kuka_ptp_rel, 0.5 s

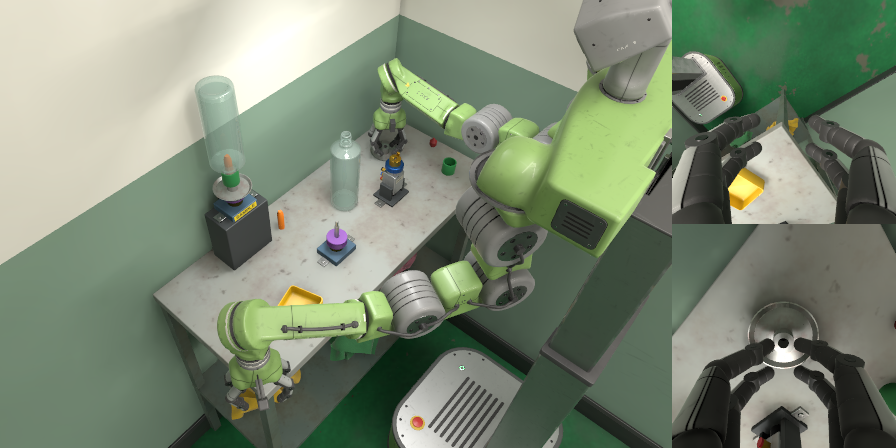R joints 4 24 41 31 140 118 -93, 621 -239 36, -1 0 -100, -67 -75 0, 21, tips 18 -18 147, 18 19 147, -18 19 147, -18 -20 147. L joints 60 -13 84 40 121 146 -63, 298 571 131, 0 0 -100, 56 83 0, 53, tips 18 35 146, 18 -34 146, -18 -34 146, -18 34 146. Torso joints 750. Base. Camera -117 832 1178, 43 -49 -76, -75 -67 1

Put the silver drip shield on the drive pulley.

R: PTP_REL {A1 -0.02, A2 0.60, A3 -1.80, A4 -0.09, A5 1.05, A6 -1.91, A7 1.06}
R: GRIP(5.9)
R: SET_thumb({thumb_x -0.1, thumb_y 5.6, thumb_z -3.7})
R: SET_index({index_x 0.0, index_y -8.0, index_z -4.8})
R: SET_middle({middle_x 0.0, middle_y -8.1, middle_z -5.0})
R: SET_ring({ring_x 0.0, ring_y 8.1, ring_z -4.4})
L: PTP_REL {A1 -0.06, A2 0.04, A3 -0.01, A4 -0.03, A5 -0.03, A6 0.01, A7 0.04}
L: GRIP(53.7)
